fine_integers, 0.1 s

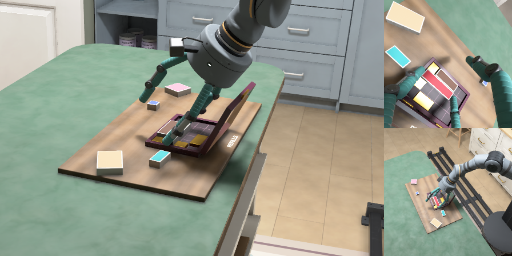R 623 -292 50, 56 -9 -82, 82 -10 57, 102. Camera 342 705 494, 21 -89 -41, -97 -25 4
62317,-29237,4961,19710,17309,5213,10189

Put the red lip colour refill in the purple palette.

62331,-29228,4890,19700,17315,5190,11728
